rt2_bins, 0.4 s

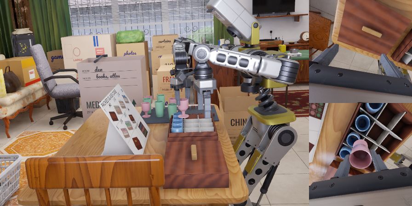R 388 59 948, 0 0 -100, -82 -57 0, 52. L 377 460 1012, 0 0 -100, -3 -100 0, 110. Base. Camera 642 1634 1354, -7 -97 -25, -99 9 -6

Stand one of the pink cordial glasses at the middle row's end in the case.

0 111 184 122 128 128 128 154 128 128 128 128 128 128 0 128 128 128
